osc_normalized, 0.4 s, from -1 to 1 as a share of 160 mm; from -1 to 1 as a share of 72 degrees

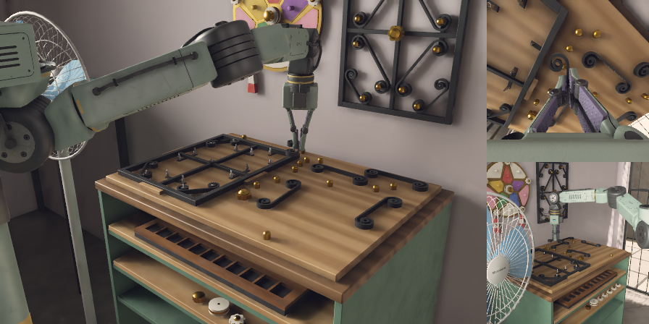R 847 -115 99, -1 0 -100, 55 -84 0, 3. Base. Camera -83 -759 477, 70 62 -36, 66 -75 -2

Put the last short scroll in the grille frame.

[0.205, 0.498, -0.037, 0.002, 0.001, 0.055, 1.00, 0.000, 0.000, 0.000]
